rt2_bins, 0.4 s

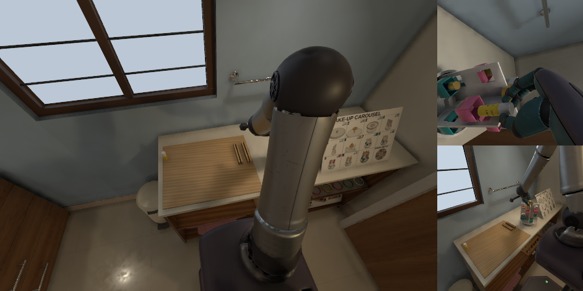R 452 -243 261, -23 -49 -84, 76 -63 16, 15, tips 15 32 124, 23 62 125, 6 62 125, -10 42 57, -22 41 53. Base. Head -11 52. Camera 16 138 853, 60 -12 -79, -20 -98 0

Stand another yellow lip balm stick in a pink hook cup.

0 129 124 127 128 128 127 254 128 128 128 128 128 128 128 128 128 128 128 128 128 128 128 128 128 128 128 128
